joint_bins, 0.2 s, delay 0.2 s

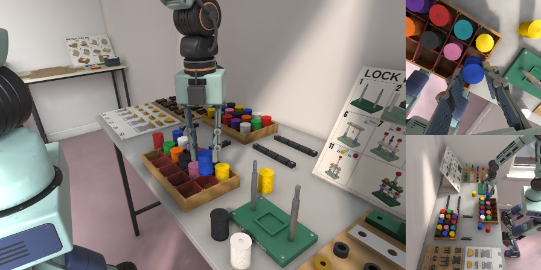R joints 32 15 35 128 -14 40 -38, 390 3 900, 0 0 -100, 78 -63 0, 35. Torso joints 312. Base. Camera 168 -449 1184, 39 81 -43, 89 -46 -5

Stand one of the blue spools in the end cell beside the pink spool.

123 136 123 131 119 118 136 58 128 128 128 128
